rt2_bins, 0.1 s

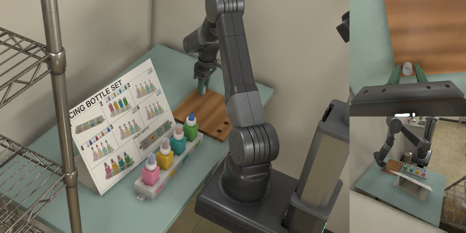R 433 -428 38, 0 0 -100, 2 100 0, 37. Base. Camera -210 1024 1242, 35 -67 -65, -86 -51 6

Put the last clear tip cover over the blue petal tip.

0 128 128 128 128 128 128 255 128 128 128
